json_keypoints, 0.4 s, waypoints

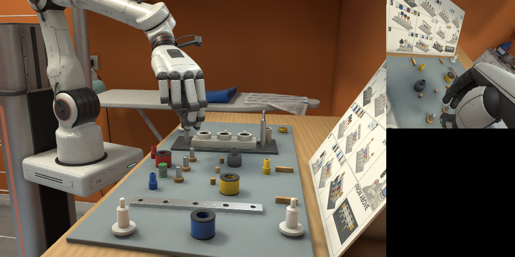R 524 -67 112, 9 -7 -99, 80 -59 11, 20, tips 21 46 177, 34 87 178, 9 87 178, -14 57 94, -30 55 84. Base. Camera 957 -792 320, -48 84 -26, 87 50 -1
{"arm": {"points": [513.4, -59.6, 231.7, 508.1, -55.7, 110.2, 540.0, -79.1, 114.6], "thumb": [21.2, 46.0, 176.6], "index": [33.6, 86.9, 177.8], "middle": [9.1, 87.2, 177.9], "ring": [-14.2, 56.6, 94.2], "little": [-30.3, 55.4, 84.4]}, "base": [0.0, 0.0, 0.000]}

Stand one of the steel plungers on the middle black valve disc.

{"arm": {"points": [512.6, -65.3, 230.1, 509.2, -61.9, 108.5, 541.3, -85.3, 113.6], "thumb": [20.9, 45.4, 176.6], "middle": [9.1, 87.6, 177.9], "little": [-29.9, 55.4, 84.6]}}
